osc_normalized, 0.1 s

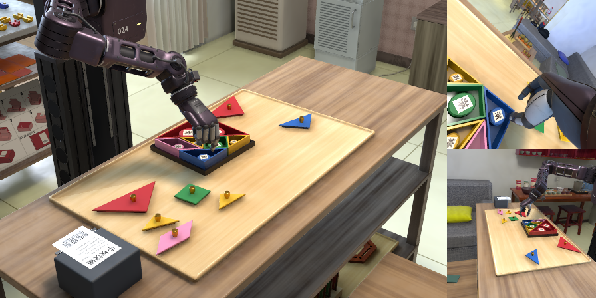R 525 -165 83, -1 0 -100, 100 -4 -1, 17, tips 12 19 104, 13 60 106, 6 37 62, -8 34 55, -18 33 50. Base. Camera 1377 -1167 838, -54 68 -51, 79 62 -1

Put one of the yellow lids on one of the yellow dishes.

[0.143, -0.083, 0.001, 0.003, -0.002, 0.027, 0.55, 0.000, 0.000, 0.000, 0.000, 0.000, 0.000, 0.000, 0.000, 0.000, 0.000, -0.006, 0.006, 0.000, 0.000, 0.000, 0.000, 0.000, 0.000]
